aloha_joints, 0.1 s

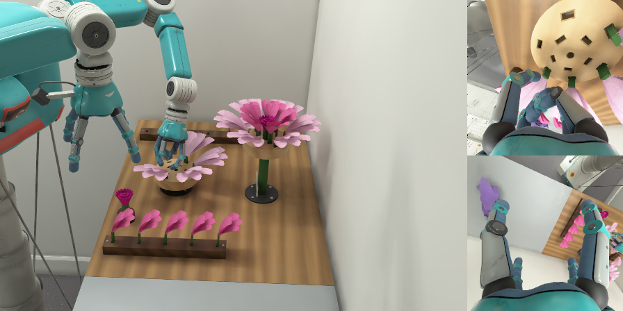R joints 106 44 -77 74 -71 100 143, 512 -152 447, 0 0 -100, 0 100 0, 126, tips 0 -73 123, 72 0 123, 0 72 123, -72 0 123. L joints 57 80 -89 113 98 -42 -60, 352 317 103, -1 -38 -92, 8 92 -38, 0, tips 0 -23 79, 18 0 123, 0 6 96, -19 0 123. Torso joints 547. Base. Camera 1065 -817 946, -35 78 -52, 90 43 4
[0.989, 1.404, -1.547, 1.980, 1.710, -0.730, -1.054, 0.00, 0.000, -0.023, 0.079, 0.018, 0.000, 0.123, 0.000, 0.006, 0.096, -0.019, 0.000, 0.123, 1.842, 0.772, -1.336, 1.283, -1.234, 1.741, 2.497, 1.00, 0.000, -0.073, 0.123, 0.072, 0.000, 0.123, 0.000, 0.072, 0.123, -0.072, 0.000, 0.123, 0.547, 0.000, 0.000, 0.000]

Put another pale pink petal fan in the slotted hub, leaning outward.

[1.011, 1.515, -1.512, 2.034, 1.780, -0.766, -1.017, 0.00, 0.000, -0.024, 0.085, 0.018, 0.000, 0.123, 0.000, 0.013, 0.084, -0.018, 0.000, 0.123, 1.843, 0.772, -1.336, 1.285, -1.234, 1.740, 2.499, 1.00, 0.000, -0.073, 0.123, 0.072, 0.000, 0.123, 0.000, 0.072, 0.123, -0.072, 0.000, 0.123, 0.547, 0.000, 0.000, 0.000]
